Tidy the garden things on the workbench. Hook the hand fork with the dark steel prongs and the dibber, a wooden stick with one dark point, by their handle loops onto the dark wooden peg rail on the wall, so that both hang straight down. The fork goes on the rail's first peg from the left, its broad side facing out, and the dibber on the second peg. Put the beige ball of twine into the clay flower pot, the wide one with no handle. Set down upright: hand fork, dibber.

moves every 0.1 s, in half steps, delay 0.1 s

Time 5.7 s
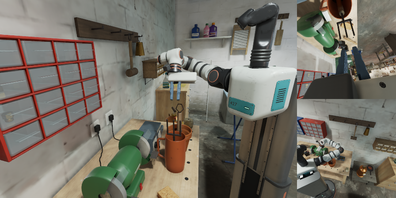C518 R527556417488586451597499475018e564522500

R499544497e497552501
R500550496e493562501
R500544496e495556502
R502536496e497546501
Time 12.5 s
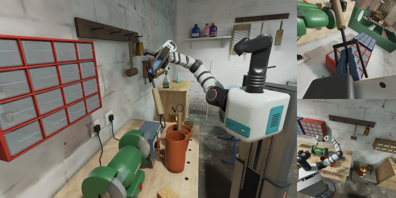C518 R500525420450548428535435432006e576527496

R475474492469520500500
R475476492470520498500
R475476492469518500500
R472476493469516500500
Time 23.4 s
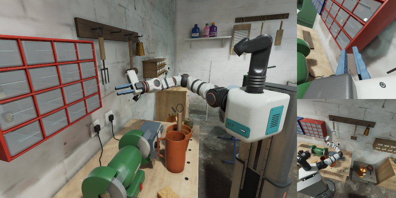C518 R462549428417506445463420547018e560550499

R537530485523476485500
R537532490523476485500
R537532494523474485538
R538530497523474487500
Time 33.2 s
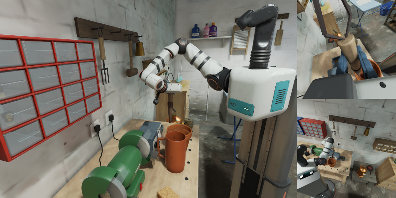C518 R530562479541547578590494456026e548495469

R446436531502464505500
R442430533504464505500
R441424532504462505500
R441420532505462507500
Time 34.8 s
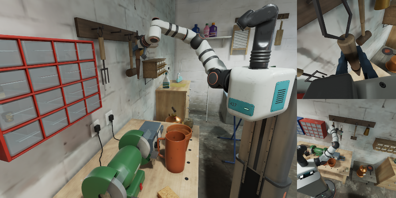C518 R476497511439531573578503563026e573491485

R431466539513472509500
R447478529510480507500
R467486517506488505500
R487492504503494504500
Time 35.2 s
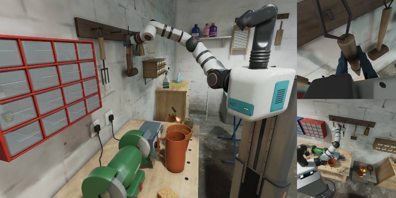C518 R461490520424523561563499578026e567494485

hold
hold
hold
hold
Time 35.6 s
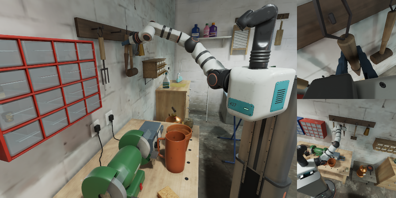C518 R459489521422521560561500579026e566495485

hold
R500500496
R500500496
hold
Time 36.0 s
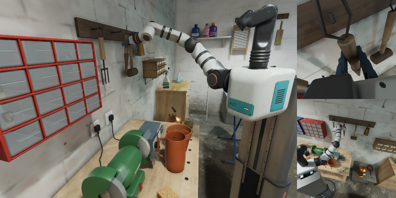C518 R459489521423521560561500579026e565495485

R503498495
hold
hold
R501500498499502497500
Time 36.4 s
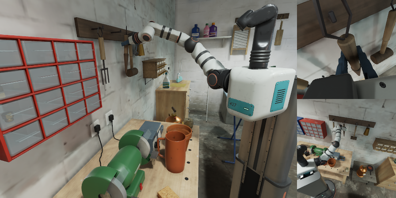C518 R458489520423521560561500579026e565495485

R497500501496504494500
R490502502496504491500
R483502502496504491500
R476500503498504495500
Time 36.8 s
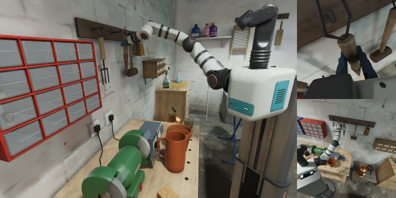C518 R456490521425527561563499578026e562494482

R472498506499502497500
R471496508
R473498509
R478502507
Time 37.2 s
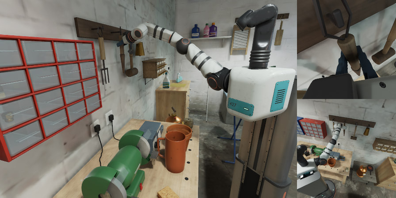C518 R449490523427530561564498577026e552496476

R483504502
R491508500
R499514497
R505516498
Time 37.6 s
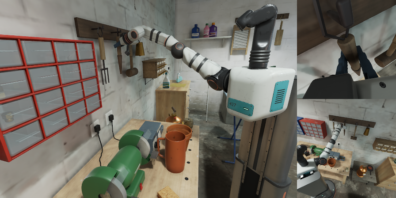C518 R445492525427529562564498577026e544502472

R508514497
R508510497
R506508496
hold
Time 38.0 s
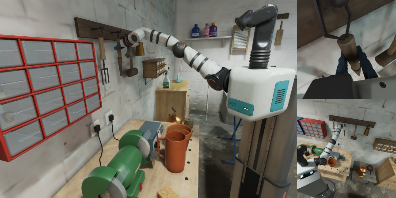C518 R445496525427529561564498577026e546501474

hold
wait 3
R509496496
R511496497
hold
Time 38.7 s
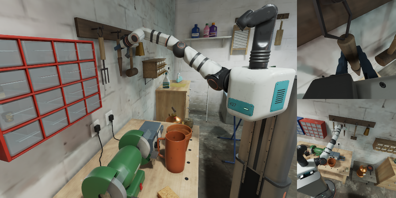C518 R445496525427529561564498577026e547500475

hold
hold
R505498496502500501530
hold
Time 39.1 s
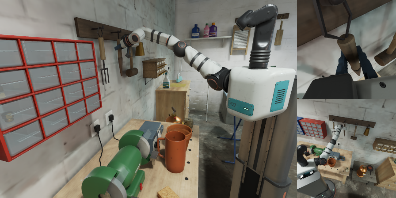C518 R446496525427529562564498577026e548500475

R506498496500500500500
hold
R504500497
hold
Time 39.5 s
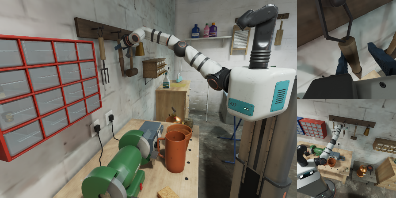C518 R446495524427529562564498577057e548500475

hold
R505500494
R508498488
R515498479
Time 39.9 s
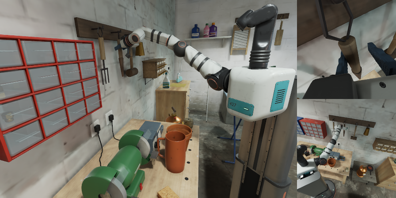C518 R446496524427529562564498577057e548500475

R526500466
R534500459
R543498457
R539498464
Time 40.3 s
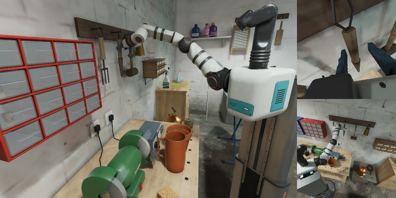C518 R451496517427528562564498577057e555495477

R529500474
R514502485
R505502494
R502502496
